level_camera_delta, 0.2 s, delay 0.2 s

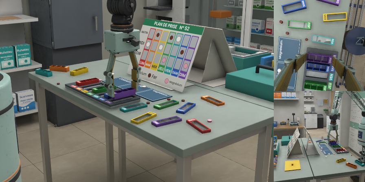R -61 485 1570, 0 100 0, -79 0 -61, 105. Base. Camera 546, 0 30 95, 100 1 0

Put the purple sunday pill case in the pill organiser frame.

R500503500500500499491
